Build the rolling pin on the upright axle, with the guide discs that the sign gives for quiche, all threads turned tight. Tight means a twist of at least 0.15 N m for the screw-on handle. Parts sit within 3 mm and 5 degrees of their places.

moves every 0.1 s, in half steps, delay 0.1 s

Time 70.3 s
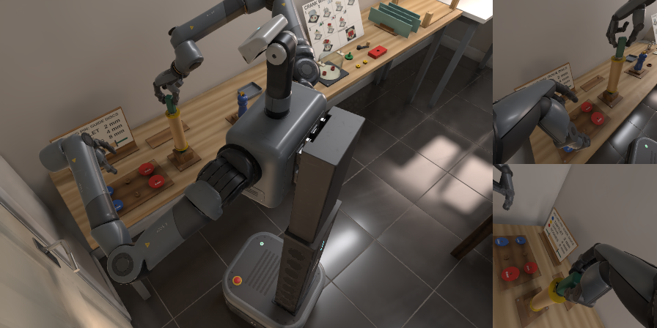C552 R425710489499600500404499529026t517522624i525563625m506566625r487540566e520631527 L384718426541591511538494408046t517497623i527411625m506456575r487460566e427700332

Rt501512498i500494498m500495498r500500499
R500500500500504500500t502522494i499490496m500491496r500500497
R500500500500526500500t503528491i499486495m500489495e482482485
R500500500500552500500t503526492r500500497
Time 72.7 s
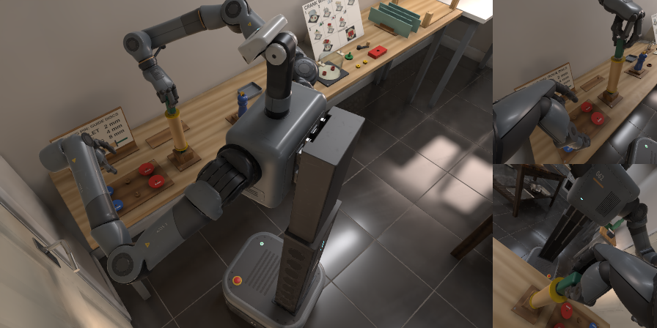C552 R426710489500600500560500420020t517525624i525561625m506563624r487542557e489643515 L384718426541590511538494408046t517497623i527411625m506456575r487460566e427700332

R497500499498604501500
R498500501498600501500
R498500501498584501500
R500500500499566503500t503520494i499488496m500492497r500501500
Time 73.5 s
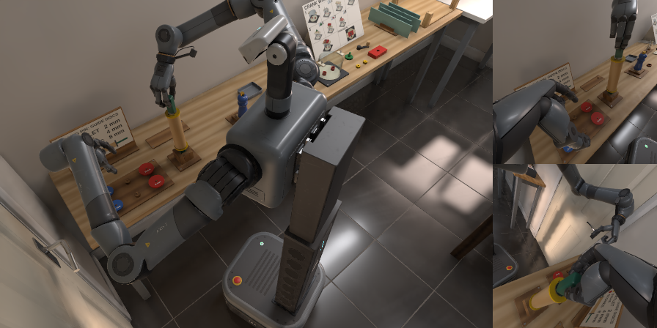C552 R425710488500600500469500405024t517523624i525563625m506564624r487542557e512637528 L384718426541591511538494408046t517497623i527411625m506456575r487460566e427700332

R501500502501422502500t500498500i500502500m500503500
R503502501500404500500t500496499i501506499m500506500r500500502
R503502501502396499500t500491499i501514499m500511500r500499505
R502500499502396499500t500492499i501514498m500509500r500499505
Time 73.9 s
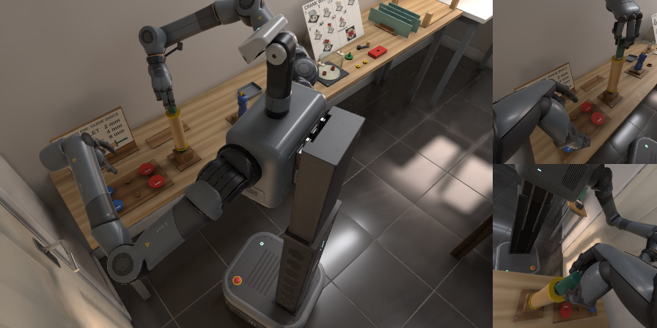C552 R426710489500600499531499405033t517519623i525568625m506569624r487542558e500641523 L384718426541591511538494408046t517497623i527411625m506456575r487460566e427700332

R503500498500396500500t500497500i501508499r500499506e434506443
R503500501503394501500t500502500i500501500r500499505
R504500502503394501500i500498501
R503500501503394501500r500500502
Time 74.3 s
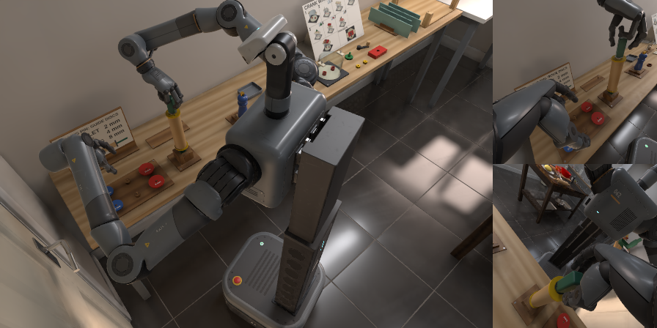C552 R426710489500600499590500456046t517515623i526579624m506576624r487540565e485644512 L384718426541591511538494408046t517497623i527411625m506456575r487460566e427700332

R501500502503396501500i500498500
R500498504503396501500i500499500
R500498504503396501500e504456475
R499498503503394501500
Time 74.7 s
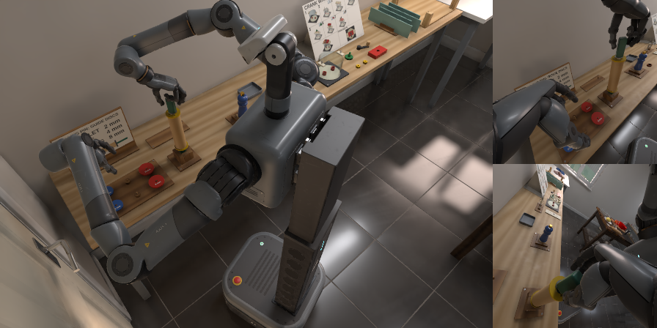C552 R426710489500600499597500523044t517516623i526577625m506577624r487540566e481640505 L384718426541591511538494408046t517497623i527411625m506456575r487460566e427700332

R498498501503396501500
R498498501500396500500
R499500503500396500500
R499500503501398502500e550462523
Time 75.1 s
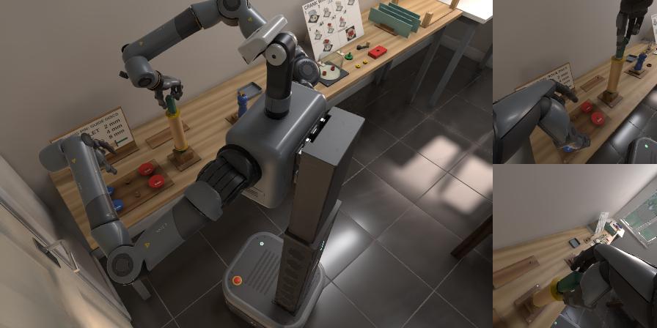C552 R425710490500600500541500591044t517516623i526577625m506577624r487540566e486630504 L384718426541590511538494408046t517497623i527411625m506456575r487460566e427700332

R498498501501398502500
R497498499501396502500
R497498499500398500500
R498498501500396500500e575500552
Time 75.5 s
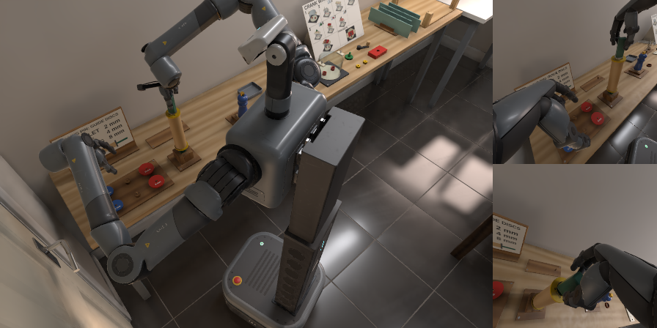C552 R425710490500600500464500593044t517516623i526577625m506577624r487540566e499624511 L384718426541590511538494408046t517497623i527411625m506456575r487460566e427700332

R500500500500396500500
R500500500501400502500t500502500i500497500m500498500
R500500500500416500500t500505500i500495500m500496500
R498500501500434500500i500495500m500496500
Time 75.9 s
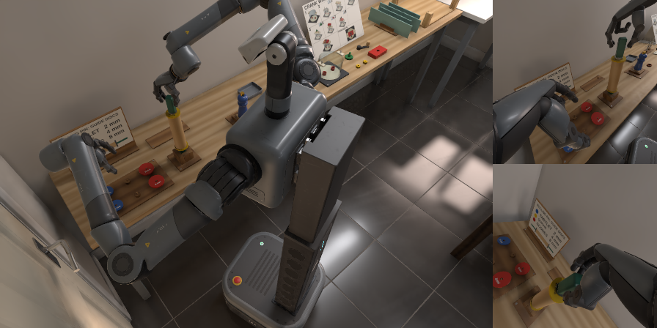C552 R425710490500600501409499542041t517517623i526575625m506575624r487540566e515626523 L384718426541591511538494408046t517497623i527411625m506456575r487460566e427700332

R498500501498464501500i500495500m500496500
R498500501498488501500t500503500i500495500m500496500
Ri500495500m500496500
R500500500499502498500t500503500i500495500m500496500
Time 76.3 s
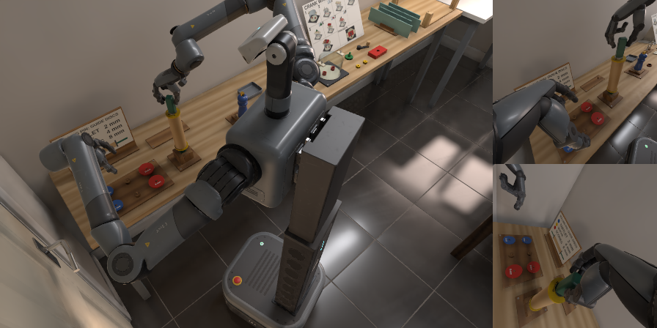C552 R425710490499600501402499519031t517522623i525568625m506570624r487540566e521631527 L384718426541591511538494408046t517497623i527411625m506456575r487460566e427700332

Rt500504500i500495500m500496500
Ri500495500m500496500
Rt500501500i500495500m500496500
Rt500499500i500500499m500496500
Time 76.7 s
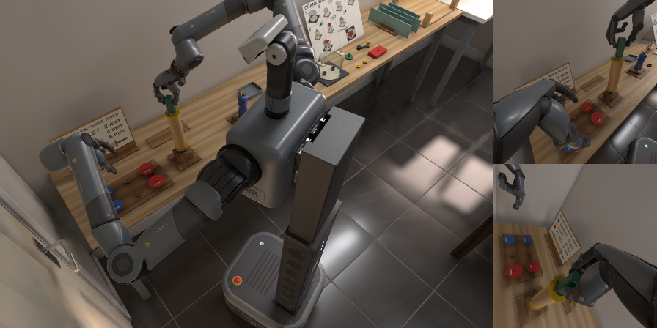C552 R425710490500600500402500520024t517524623i525563625m506565624r487540566e521631527 L384718426541591511538494408046t517497623i527411625m506456575r487460566e427700332

Rm500495500
Rt500502500i500498500m500501500
Rt501514498i499493499m500496498r500500499
Rt503526492i499487496m500490495r500500497
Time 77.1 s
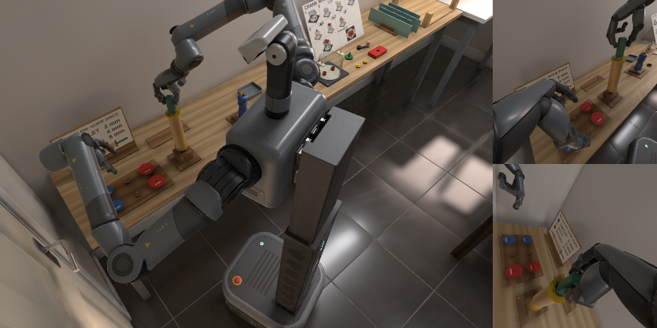C552 R425710490500600500402500520024t516523624i525562625m506563625r487540566e521631527 L384718426541591511538494408046t517497623i527411625m506456575r487460566e427700332

Rt504536486i498481493m500484492
Rt504536486i498481492m500483492r500500497
R500500500500504500500i498479492m500482492r500500497
R500500500500522500500t505535486r500500497e488482486
R500500500500546500500r500500497
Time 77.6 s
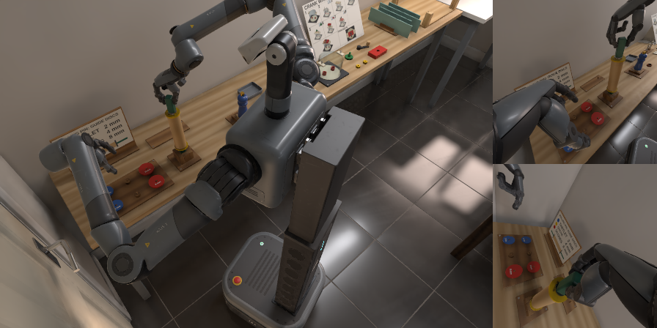C552 R425710490500600500402500521020t516526623i525561625m506563624r487540562e521631527 L384718426541591511538494408046t517497623i527411625m506456575r487460566e427700332

R502502499500576500500
R502502499500598500500t506537485i498481492r500501497
R501502502500608500500e418476441
R501502502499610498500
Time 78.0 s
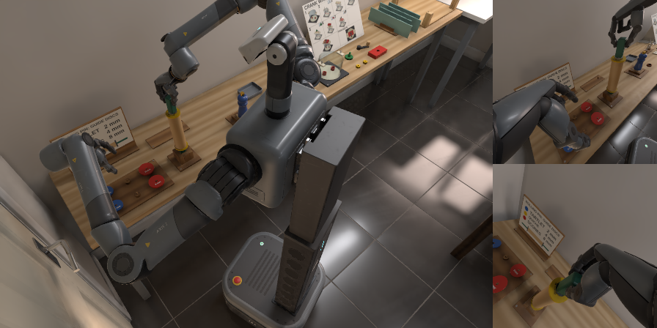C552 R425710490500600500426500568020t515525623i525561625m506562624r487541559e511625520 L384718426541591511538494408046t517497623i527411625m506456575r487460566e427700332

R503502501499610498500r500501499
R503502498499608498500
R503502498499608498500e433524455
R503502498499608498500
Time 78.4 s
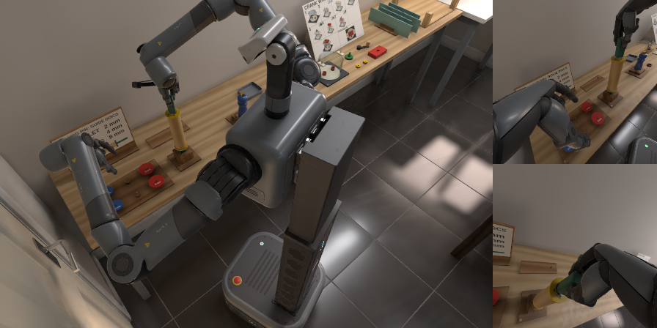C552 R425710490499600500501500600020t515525623i525561625m506562624r487542557e494625508 L384718426541591511538494408046t517497623i527411625m506456575r487460566e427700332

R502502496499608498500
R502502496499608498500
R503502498497608499500
R502502499497608499500e483542507
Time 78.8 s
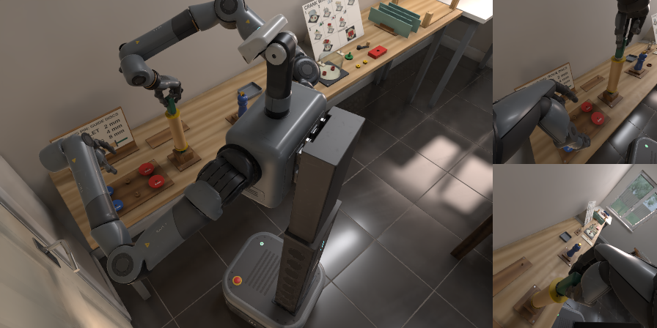C552 R426710490500600501574499568020t515525623i525561625m506562624r487542557e483633503 L384718426541591511538494408046t517497623i527411625m506456575r487460566e427700332

R502502499497608499500
R501502497500606500500
R499502498500608500500
R500502500498608501500
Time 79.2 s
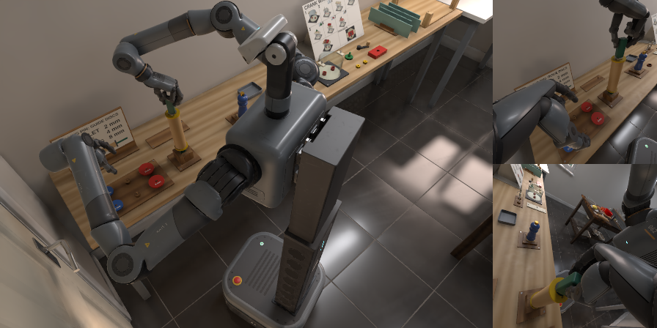C552 R426710489501600501600500492020t515525623i525561625m506562624r487542557e481642506 L384718426541591511538494408046t517497623i527411625m506456575r487460566e427700332

R500502500498608501500t507537485i498480492m500483492r500501499e546502552
R500502500498608501500
R497502499498610501500
R497502499498604501500
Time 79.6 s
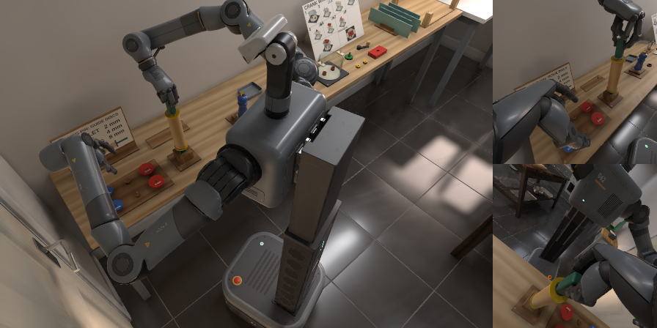C552 R426710489501600500562500421020t516525623i525561625m506562624r486543556e490644517 L384718426541591511538494408046t517497623i527411625m506456575r487460566e427700332

R498500501498586501500
R500500500498562501500e552480523
R497500499499546503500
R497500499501536502500
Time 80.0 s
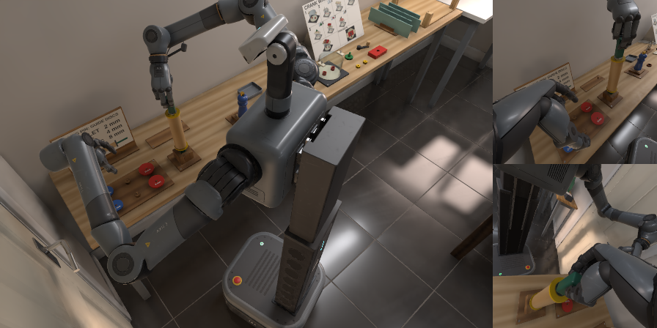C552 R426710489501600499502499400020t516525623i525561625m506562624r486543556e504640525 L384718426541591511538494408046t517497623i527411625m506456575r487460566e427700332

R498500501500530500500
R498500501500530500500
R498500501500530500500
R500500500501530502500
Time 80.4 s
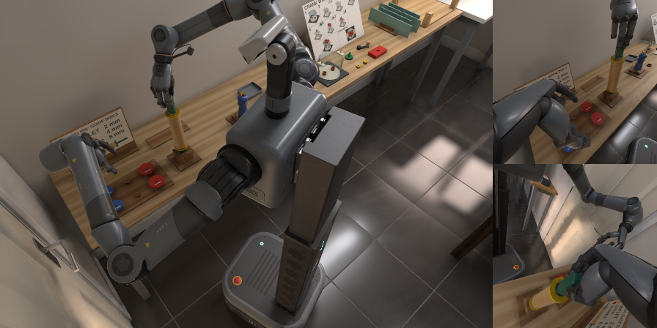C552 R425710488501600500480500402020t515525623i525560625m506563624r486543556e509638527 L384718426541591511538494408046t517497623i527411625m506456575r487460566e427700332

R498500501499530503500t510537485
R498500501498532501500
R498500501500532500500
R498500501500530500500
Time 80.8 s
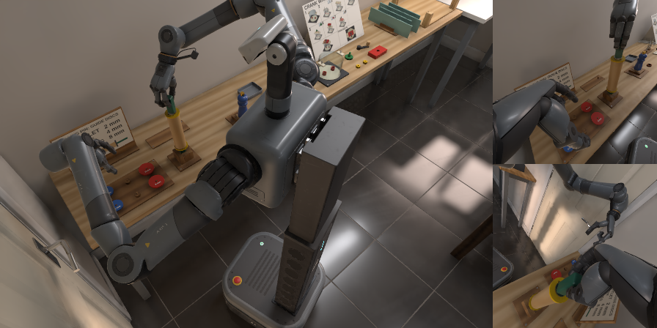C552 R425710489500600499455499410020t514525623i525560625m506563625r486543556e515636528 L384718426541591511538494408046t517497623i527411625m506456575r487460566e427700332

R498500501500530500500
R498500501500532500500t513537485i499483493m500481491
R500500500500532500500
R500500500500530500500i498479491m500489495
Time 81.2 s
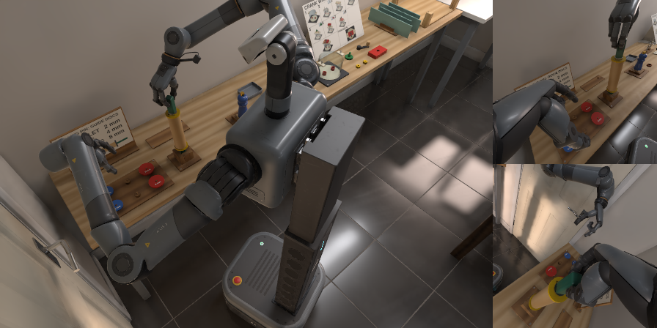C552 R425710489500600500436500423017t515526623i525561625m506558623r486543556e518633528 L384718426541591511538494408046t517497623i527411625m506456575r487460566e427700332

R502500499500518500500
hold
hold
Rt509527491i499483493m500494497
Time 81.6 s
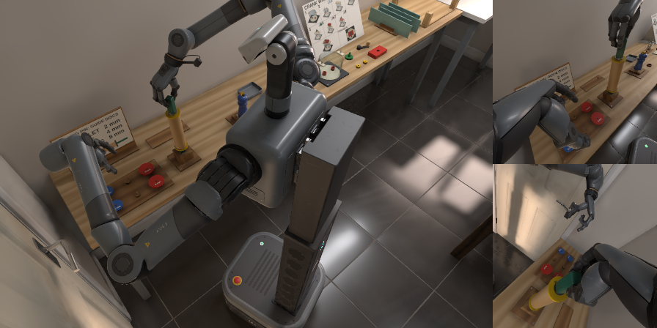C552 R425710489500600500427499432016t514527623i525562625m506557622r486543556e520631527 L384718426541591511538494408046t517497623i527411625m506456575r487460566e427700332

Rt503510498i499494498m500498499
Rt500499500i500501500m500501500
R499498498t500499500i500501500m500501500
R501484497t501498500i500501500m500502500
R502466499t501498500i500502500m500503500
R503446501t501496500i501506500m500507501r500499502
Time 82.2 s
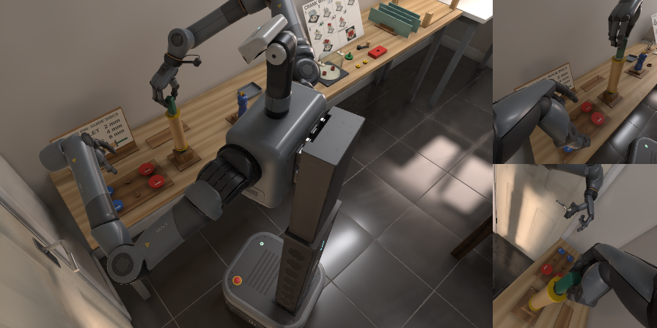C552 R425709489500600500427500432021t513524623i525564625m506558623r486543556e521630527 L384718426541591511538494408046t517497623i527411625m506456575r487460566e427700332

R507436501t502491500i501511499m500513501r500499505
R534444499t502488500i501514499m500518501r500499505
R564460499t502492500i501511499m500515501r500499505e568500510
R583478501r500499505e584520519
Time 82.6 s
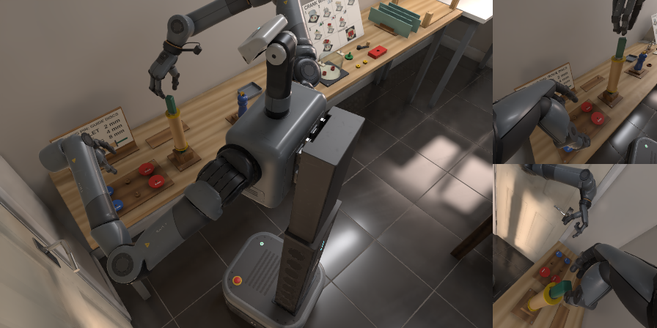C552 R428697489500600500426500432041t515516623i526575625m506572624r487542560e527626526 L384718426541590511538494408046t517497623i527411625m506456575r487460566e427700332

R593490502t501500500i500502500r500499505e592526517
R591494502e592534512
R583496501e584536506
R566498499
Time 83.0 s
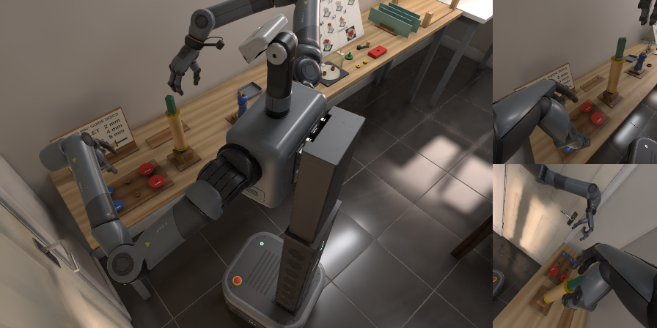C552 R447693489499600500426499432052t517512623i527581624m506580624r487541566e547632529 L384718426541591511538494408046t517497623i527411625m506456575r487460566e427700332

R546498499
R522500499
hold
hold
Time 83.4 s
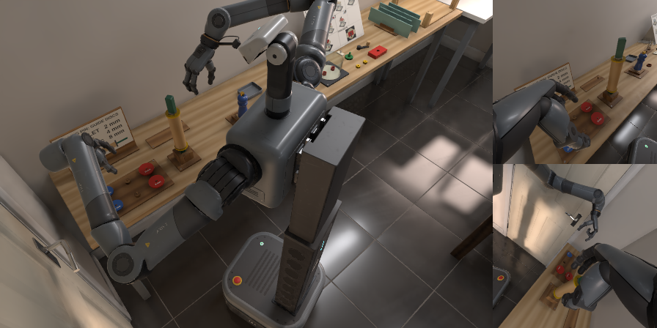C552 R457692489499600500426499432052t517513623i527581624m506580624r487541566e558637529 L384718426541591511538494408046t517497623i527411625m506456575r487460566e427700332

R498500501
hold
hold
hold
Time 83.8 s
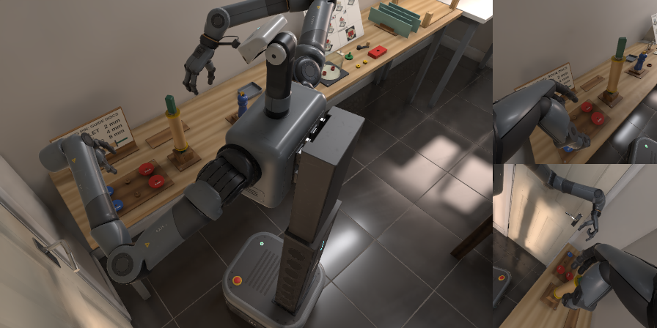C552 R457693489500600500426499432052t517513623i527581624m506580624r487541566e557636529 L384718426541590511538494408046t517497623i527411625m506456575r487460566e427700332

hold
hold
hold
hold
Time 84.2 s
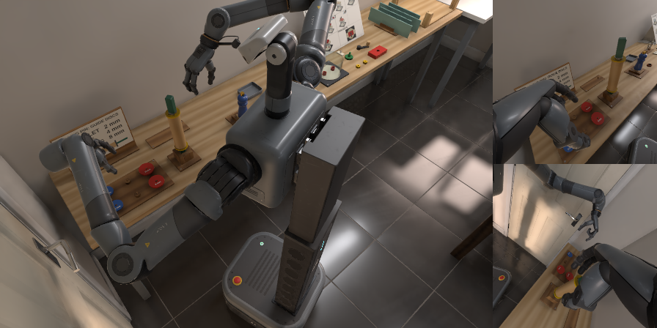C552 R457693489500600500426499432052t517513623i527581624m506580624r487541566e557636529 L384718426541591511538494408046t517497623i527411625m506456575r487460566e427700332

hold
hold
hold
hold
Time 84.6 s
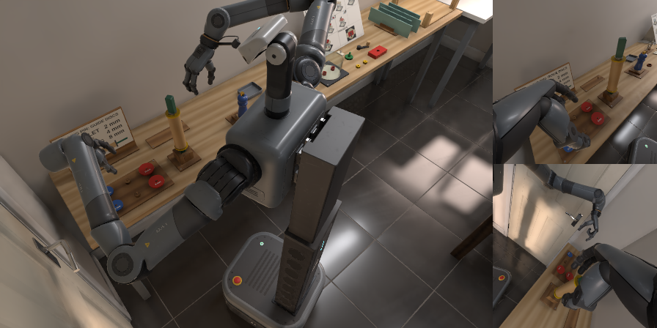C552 R457693489500600500426499432052t517513623i527581624m506580624r487541566e557636529 L384718426541591511538494408046t517497623i527411625m506456575r487460566e427700332

done
